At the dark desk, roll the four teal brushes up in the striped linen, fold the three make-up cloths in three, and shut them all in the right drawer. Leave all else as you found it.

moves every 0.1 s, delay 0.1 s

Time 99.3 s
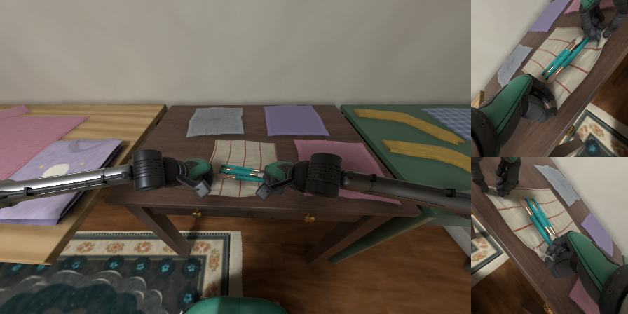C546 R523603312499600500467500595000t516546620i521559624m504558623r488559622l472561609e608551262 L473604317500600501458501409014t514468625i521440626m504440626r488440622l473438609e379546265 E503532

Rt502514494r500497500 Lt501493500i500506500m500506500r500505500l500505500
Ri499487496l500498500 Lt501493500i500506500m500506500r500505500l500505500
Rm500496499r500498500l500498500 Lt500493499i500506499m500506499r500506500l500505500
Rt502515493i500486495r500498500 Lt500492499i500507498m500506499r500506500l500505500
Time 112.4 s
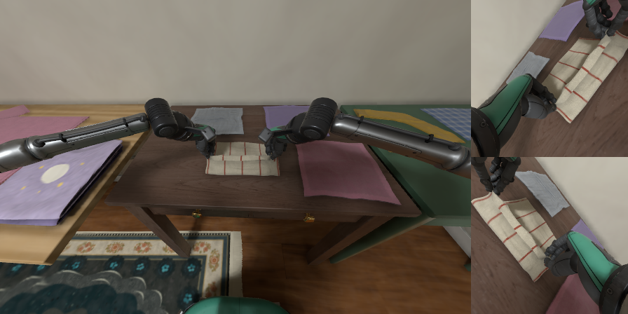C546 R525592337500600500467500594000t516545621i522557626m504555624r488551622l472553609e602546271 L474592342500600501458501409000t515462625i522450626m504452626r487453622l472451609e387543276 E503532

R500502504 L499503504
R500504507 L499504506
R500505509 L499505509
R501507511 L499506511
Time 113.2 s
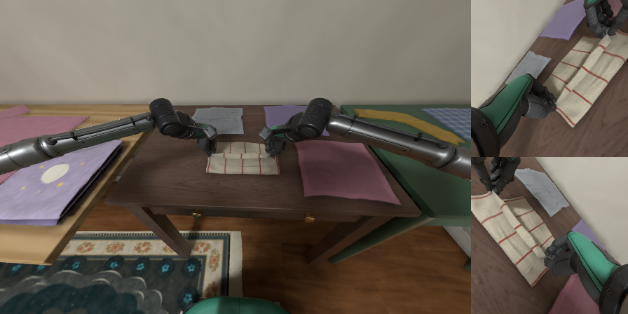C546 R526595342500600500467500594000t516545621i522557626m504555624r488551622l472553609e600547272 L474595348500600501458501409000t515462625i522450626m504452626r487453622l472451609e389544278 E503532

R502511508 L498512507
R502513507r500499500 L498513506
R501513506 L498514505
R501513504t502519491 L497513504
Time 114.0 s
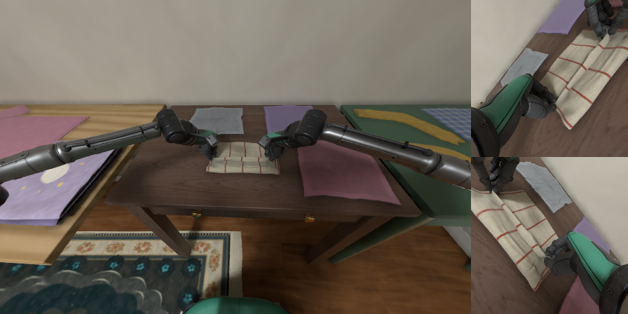C546 R526602343500600500467500594000t516546622i522558626m504555624r488550622l472553609e599550272 L474602349500600501458501409000t515462625i522449626m504451626r487453622l472451609e391547279 E503532

Rm501493497
hold
hold
hold
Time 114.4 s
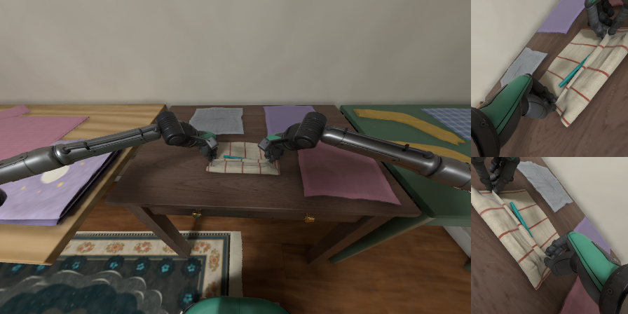C546 R526602342500600500467500594000t517546622i522558626m504555625r488550622l472553609e600550272 L474603348500600501458501409000t515462625i522449626m504451626r487453622l472451609e390547278 E503532

hold
hold
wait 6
R501499503 L498499502
R501495504 L498496503
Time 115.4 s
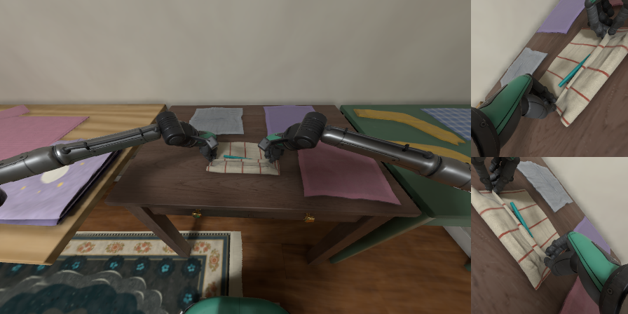C546 R526602342500600500467500594000t517546622i522558626m504555625r488550622l472553609e600550272 L474603348500600501458501409000t515462625i522449626m504451626r487453622l472451609e390547278 E503532

R501491505 L498492505
R500491507 L498491507
R501493510 L498493510
R501496512 L498497512499500500500
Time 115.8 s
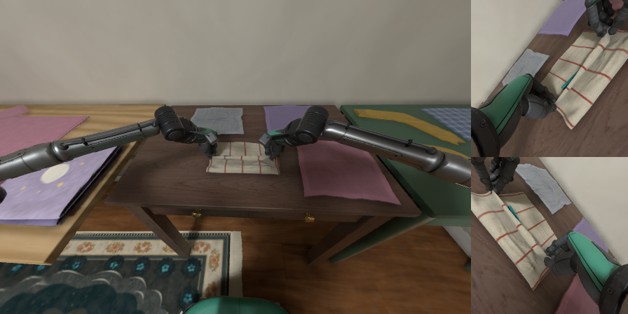C546 R526599344500600500467500594000t517546622i522558626m504555625r488550622l472553609e599549272 L474599349500600501458501409000t515462625i522449626m504451626r487453622l472451609e391546279 E503532

R501500515e511493492 L499501515
R501503516 L499503518e513495512
R502507514 L499507515
R501509510 L498509511
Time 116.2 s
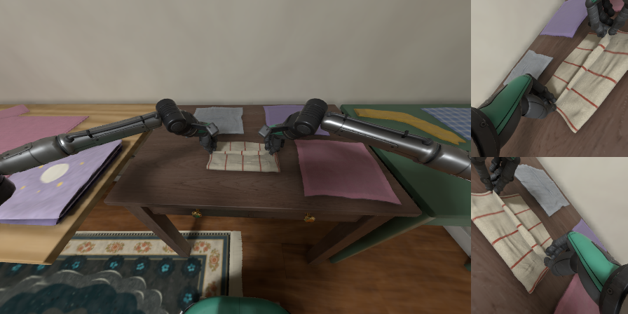C546 R526597348500600500467500594000t517546622i522558626m504555625r488550622l472553609e597547274 L474598354500600500458500409000t515462625i522449626m504451626r487453622l472451609e393546281 E503532

R501513506 L498514505
R500513503 L497514502
R500510499 L498510497
R500506495 L497506494
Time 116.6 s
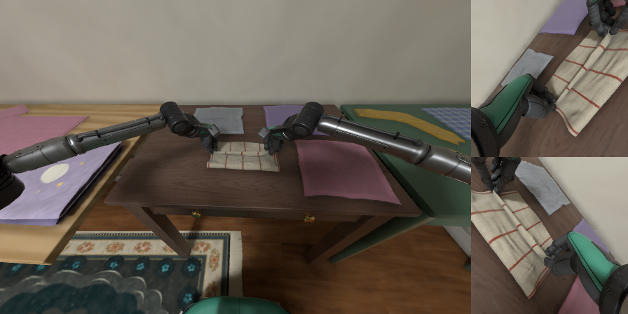C546 R526601350500600500467500594000t517546622i522558626m504555625r488550622l472553609e596549275 L474601357500600500458500409000t515462625i522449626m504451626r487453622l472451609e395547282 E503532

R500503494 L497504492
R500503495 L497503493
R500503498 L498503496
hold
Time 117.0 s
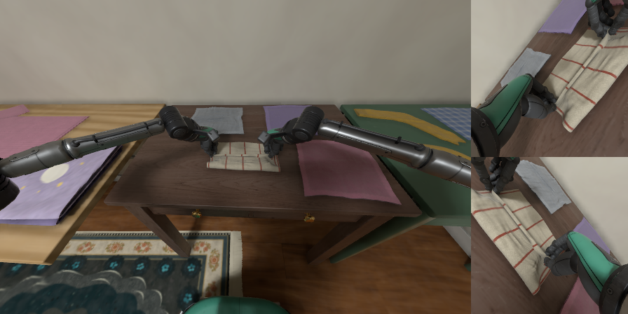C546 R526602348500600500467500594000t517546622i522558626m504555625r488550622l472553609e597549274 L474602354500600501458501409000t515462625i522449626m504451626r487453622l472451609e393547281 E503532

hold
hold
hold
hold
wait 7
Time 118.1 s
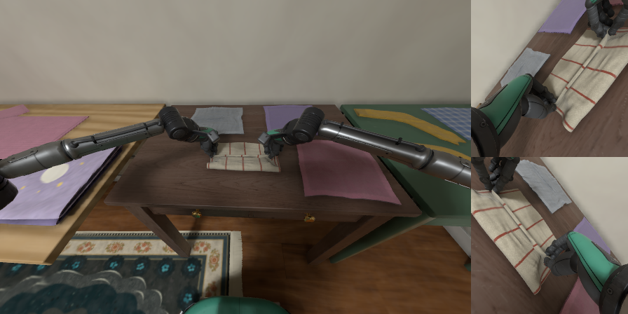C546 R526602347500600500467500594000t517546622i522558626m504555625r488550622l472553609e597549274 L474602353500600501458501409000t515462625i522449626m504451626r487453622l472451609e393547281 E503532

hold
hold
hold
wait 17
R500502499 L497503499
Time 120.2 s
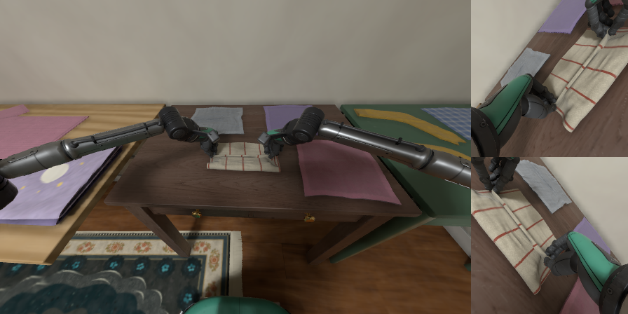C546 R526602347500600500467500594000t517546622i522558626m504555625r488550622l472553609e597549274 L474602353500600501458501409000t515462625i522449626m504451626r487453622l472451609e393547281 E503532

R500502497 L497503496
R500502496 L498504495
R501502497 L498504495
R501503497 L498504495
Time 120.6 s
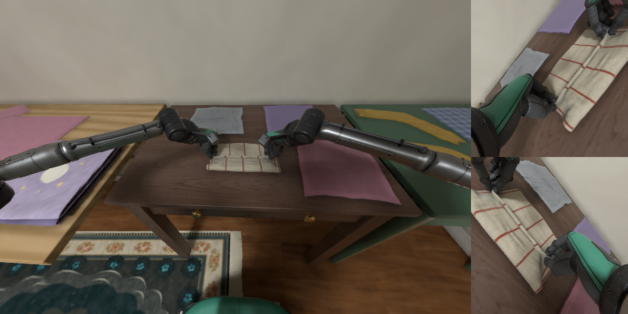C546 R526602346500600500467500594000t517546622i522558626m504555625r488550622l472553609e598549273 L474603351500600501458501409000t515462625i522449626m504451626r487453622l472451609e392547280 E503532

R500503497 L497503495
R499503496 L497503495
R500503496 L497503495
R500503496 L498504495
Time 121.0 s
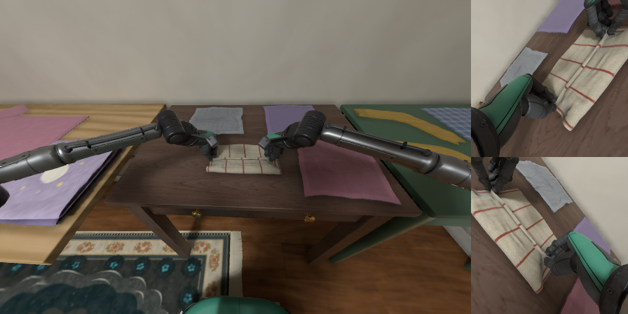C546 R526602344500600500467500594000t517546622i522558626m504555625r488550622l472553609e599550272 L474603349500600501458501409000t515462625i522449626m504451626r487453622l472451609e391547279 E503532

R500502497 L498504496
R500502499
L498503499
hold
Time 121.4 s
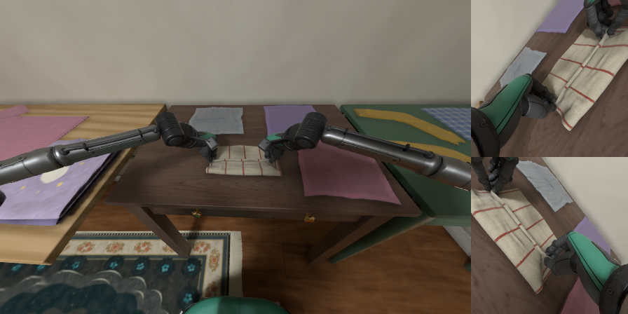C546 R526602342500600500467500594000t517546622i522558626m504555625r488550622l472553609e600550272 L474603347500600501458501409000t515462625i522449626m504452626r487453622l472451609e390547278 E503532

hold
hold
R500497501 L498498501
R500491501 L497492500
R500484499 L498484499e503488505
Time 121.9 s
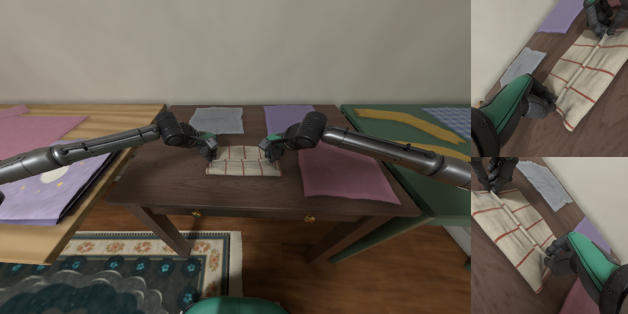C546 R526601342500600500467500594000t517546622i522558626m504555625r488550622l472553609e600550271 L474602347500600500458501409000t515462625i522449626m504451626r487453622l472451609e390547278 E503532

R499481497 L498480497
R499480495 L498480495
R498482493 L497482492
R498483489 L497484488
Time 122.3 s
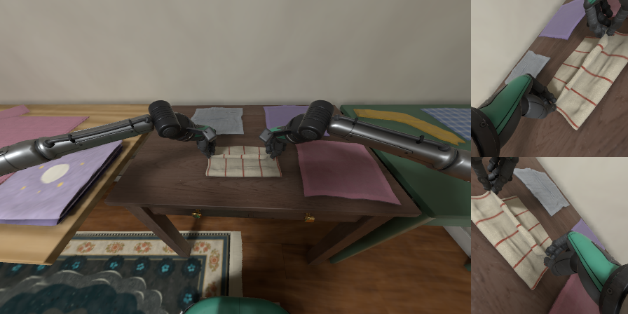C546 R526594340500600500467500594000t517546622i522558626m504555625r488550622l472553609e601547271 L474594345500600501458501409000t515462625i522449626m504451626r487453622l472451609e389544277 E503532

R498485484 L497486482
R498488478 L497489477
R497492475 L497491474
R498496475e524491473 L496496474
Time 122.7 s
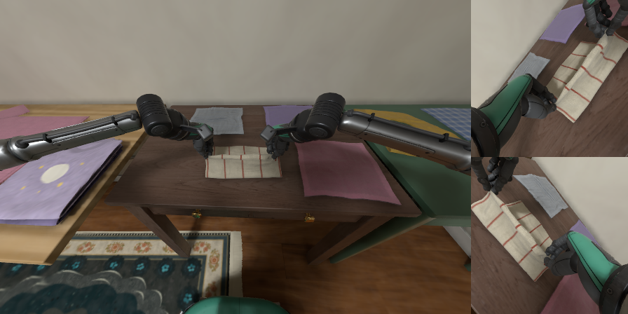C546 R526588332500600501467499594000t517546622i522558626m504555625r488550622l472553609e603545269 L473588337500600501458501409000t515462625i522449626m504451626r487453622l472451609e385542274 E503532

R497500476 L496501474e499494499
R498505476 L497506475e499495500
R497508476 L497509475
R498512476 L497512475
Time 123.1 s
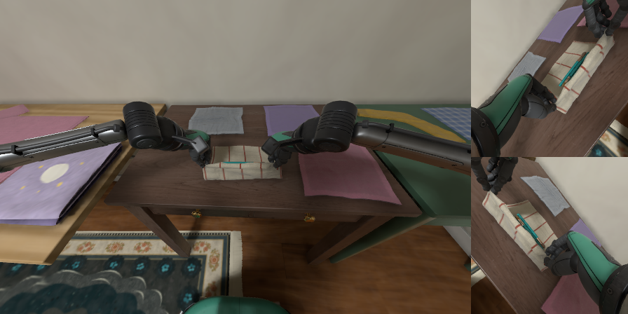C546 R525587322500600501467499595000t517546622i522558626m504555625r488550622l472553609e607543266 L473587326500600501458501409000t515462625i522449626m504451626r487453622l472451609e381540269 E503532

R498513477 L497513476
R498514477 L497514477
R497515478 L497515477
R497516478 L497517478
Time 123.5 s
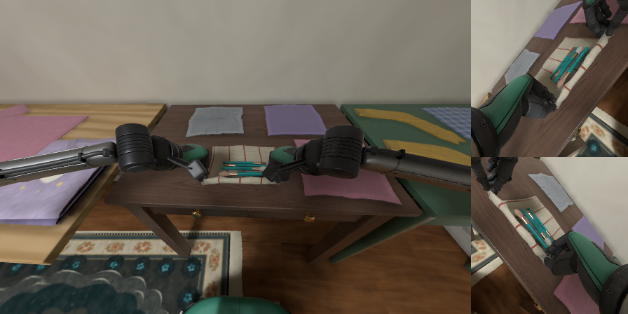C546 R525591312500600501467499595000t517546622i522558626m504555625r488550622l472553609e609545262 L472591316500600501458501409000t515462625i522449626m504451626r487453622l472451609e378541265 E503532

R498518480 L497518479
R499519485 L498519484
R499518490 L498518490
R498516495 L498516495
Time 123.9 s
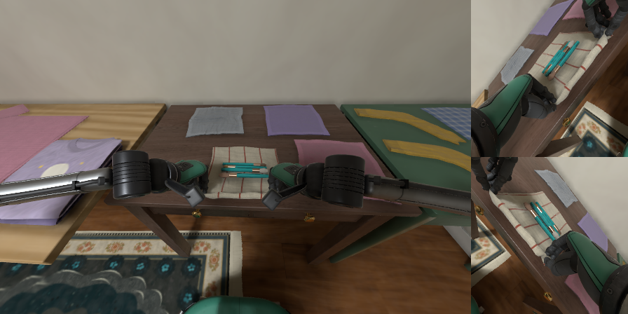C546 R524598304500600500467499595000t517546622i522558626m504555625r488550622l472553609e611548259 L472598308500600501458501409000t515462625i522449626m504451626r487453622l472451609e376543261 E503532

R499512499 L498512498
R499508501 L498508500
hold
hold
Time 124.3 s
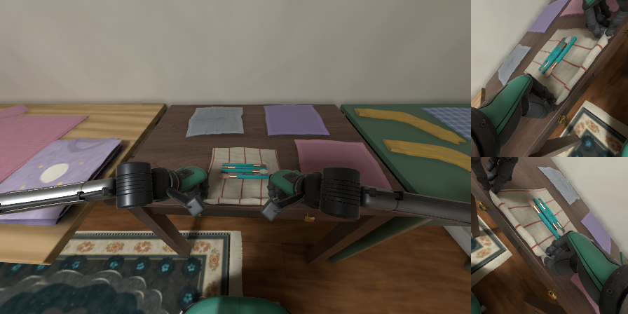C546 R524601302499600500467500595000t517546622i522558626m504555625r488550622l472553609e611550257 L472601307500600500458500409000t515462625i522449626m504451626r487453622l472451609e376545260 E503532

hold
R499502502 L498502501
R499502501t501513494i498487495m500497498r500503500l500502500 L498502500t501490497i498505498m500501499r500496500l500497500
Rt499497500i499498498m500505500r500508500l498509501 Lt500500498i499495500m499492499r500492500l499490501
Rt499483502i499508499m500511500r500513500l500514500 Lt500509499i499490499m500489498r499483500l499484500
Rt499480503i499509500m500512501r500509499 Lt500512500i499485500m500484500r500487500l500487500
